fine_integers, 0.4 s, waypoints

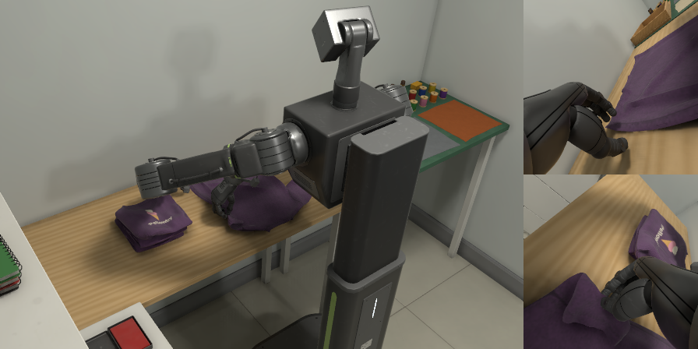R 332 167 46, -3 -20 -98, 14 97 -21, 0, tips 14 38 102, 19 49 105, 4 48 104, -10 44 102, -24 45 92. L 554 183 31, 21 -31 -92, -53 76 -38, 33, tips 13 -16 104, 17 -62 106, 3 -62 106, -10 -63 102, -23 -64 92. Base. Camera -788 903 1181, 64 -49 -59, -59 -81 3
33246,16749,4627,-2242,-31043,3241,0,1379,3757,10223,1850,4860,10533,351,4808,10439,-1020,4359,10217,-2363,4466,9204,55388,18312,3113,-8935,28391,-5629,3328,1250,-1646,10424,1746,-6241,10556,331,-6227,10556,-1048,-6280,10194,-2314,-6434,9191,0,0,0

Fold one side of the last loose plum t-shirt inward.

33332,15615,6068,-1844,-31158,2206,0,1495,5095,9598,1718,3679,10042,367,4516,10265,-1020,4347,10215,-2357,4462,9204,55380,18309,3106,-8934,28390,-5628,3337,1265,-1688,10428,1744,-6248,10553,333,-6234,10553,-1045,-6228,10165,-2321,-6432,9191,25,3,-1
